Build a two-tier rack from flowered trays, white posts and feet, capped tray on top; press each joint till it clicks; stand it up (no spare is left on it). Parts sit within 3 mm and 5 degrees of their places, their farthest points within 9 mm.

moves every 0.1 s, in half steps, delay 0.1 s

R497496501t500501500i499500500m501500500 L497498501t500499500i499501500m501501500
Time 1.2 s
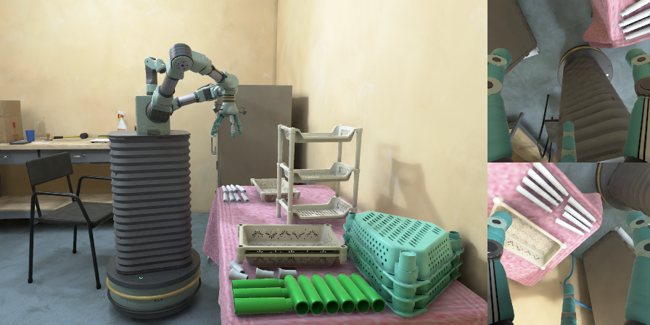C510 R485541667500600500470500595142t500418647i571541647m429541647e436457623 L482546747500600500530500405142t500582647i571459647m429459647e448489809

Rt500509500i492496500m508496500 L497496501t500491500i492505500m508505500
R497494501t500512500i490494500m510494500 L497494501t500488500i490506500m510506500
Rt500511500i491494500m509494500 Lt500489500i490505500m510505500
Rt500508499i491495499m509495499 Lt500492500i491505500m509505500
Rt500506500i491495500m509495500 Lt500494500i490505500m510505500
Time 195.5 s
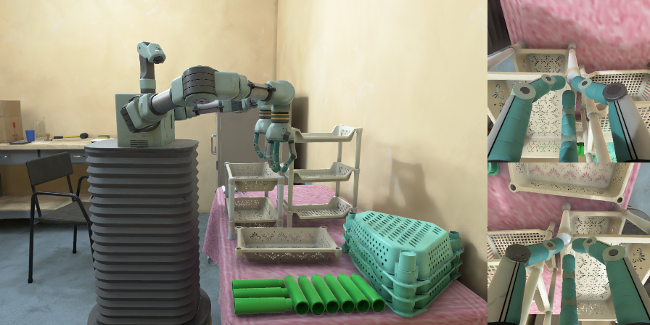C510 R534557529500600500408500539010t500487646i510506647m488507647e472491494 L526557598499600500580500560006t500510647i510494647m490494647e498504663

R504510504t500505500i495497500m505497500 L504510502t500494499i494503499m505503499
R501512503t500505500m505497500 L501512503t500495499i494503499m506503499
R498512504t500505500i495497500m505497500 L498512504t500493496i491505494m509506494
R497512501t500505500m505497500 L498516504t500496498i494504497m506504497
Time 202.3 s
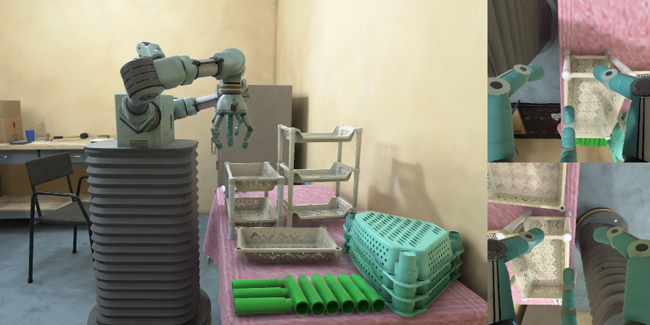C510 R494535513500600500408500539070t500457646i538522647m463521647e437489473 L486535605500600500580500560070t500543647i537478647m462479647e496493672

hold
hold
hold
hold
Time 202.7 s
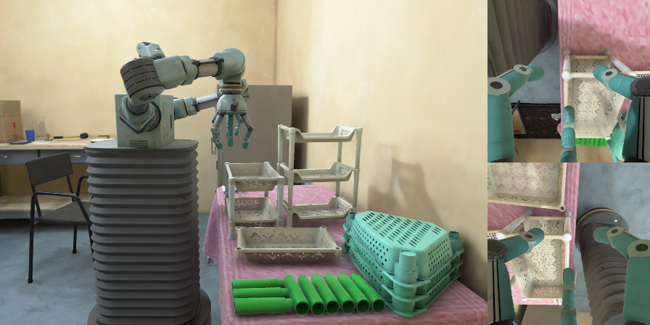C510 R494535513500600500408500539070t500457646i538522647m463521647e437489473 L486535605500600501580500560070t500543647i537478647m462479647e496493672

done
